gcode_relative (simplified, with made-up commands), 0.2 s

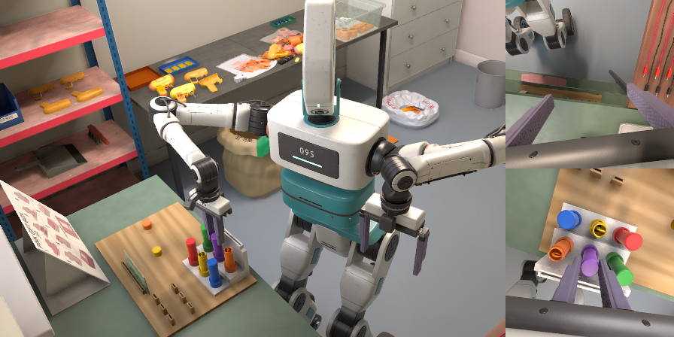R 368 -196 136, 1 0 -100, -8 -100 0, 30. L 289 333 285, 0 0 -100, 0 100 0, 128. Base. Camera 1161 690 1259, -60 -53 -60, -61 79 -9

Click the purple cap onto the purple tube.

T1 G91 G1 X0.1 Y0.1 Z-1.9 A0.0 B0.0 C0.0 S46.7
